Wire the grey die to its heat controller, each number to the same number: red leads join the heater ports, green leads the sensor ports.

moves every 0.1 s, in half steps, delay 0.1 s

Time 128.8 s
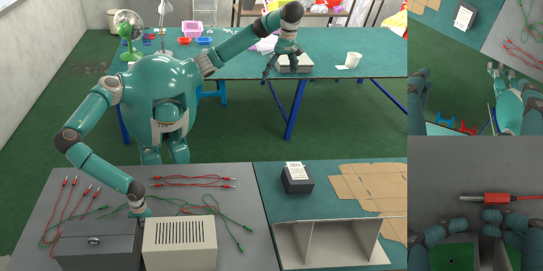C541 R439765398500599485600500505019t500481630i512517631m488517631e380670433 L577636499500600501410500456126t500575645i512426647m488426647e569612564

R497500534
R496500545
R497500551
R497502553
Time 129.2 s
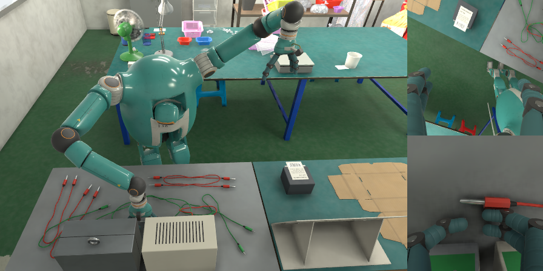C541 R439766405501599485600500505019t500481630i512517631m488517631e378669433 L577636499500600501410500456126t500575645i512426647m488426647e569613564

R497502551
R498500546
R498500538
R499498526
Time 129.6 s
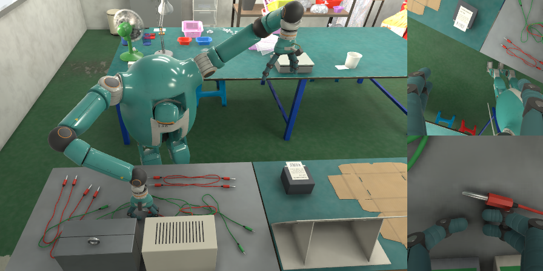C541 R438766415501599485600500505019t500481630i512517631m488517631e376668434 L577636499500600501410500456126t500575645i512426647m488426647e569613564

R499490512
R500476502
R500450496
R499430494e486456505
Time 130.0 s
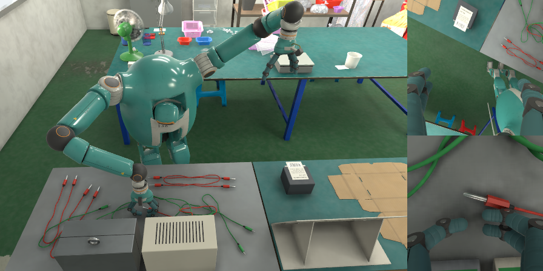C541 R438764420501599485600500504019t500481630i512517631m488517631e374667435 L577636499500600501410500456126t500575645i512426647m488426647e569613564

R500440496e490460505
R500464498
R500486500
hold
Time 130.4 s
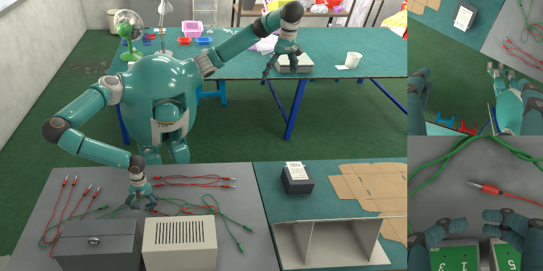C541 R438751419501599485600500505019t500481630i512517631m488517631e372660436 L577636499500600501410500456126t500575645i512426647m488426647e569613564

R500500500
hold
R500500500500498500500
R494500501500490500500t500503498i500497499m500497499
R482500504500480500500t500502500i500498500m500498500
